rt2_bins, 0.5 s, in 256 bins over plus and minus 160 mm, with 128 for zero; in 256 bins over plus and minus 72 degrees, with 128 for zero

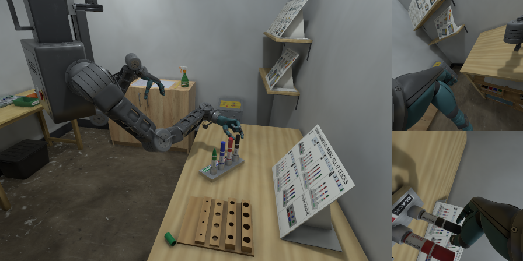R 607 -430 155, -34 -88 -34, 93 -36 -1, 19, tips 14 23 124, 15 70 126, 7 44 65, -10 41 58. L 454 70 270, 0 0 -100, -100 0 0, 96, tips 15 12 123, 21 -106 124, 4 -106 125, -13 -107 122. Camera -189 -1026 669, 59 67 -44, 76 -65 2

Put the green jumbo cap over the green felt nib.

0 119 126 156 131 127 127 198 129 128 128 128 128 128 127 128 133 128 127 131 128 128 128 128 128 128 0 128 128 128 128 128 128 128 128 128 128 128 128
